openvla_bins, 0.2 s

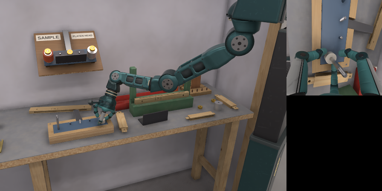R -224 119 1334, -39 71 58, 8 -61 79, 40, tips 0 -31 152, 19 11 149, -27 16 152. Base. Camera 745, 2 -91 -42

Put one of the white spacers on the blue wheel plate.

128 127 128 128 128 128 86 128 127 128 130 129 129 128 128 129 128 128 128
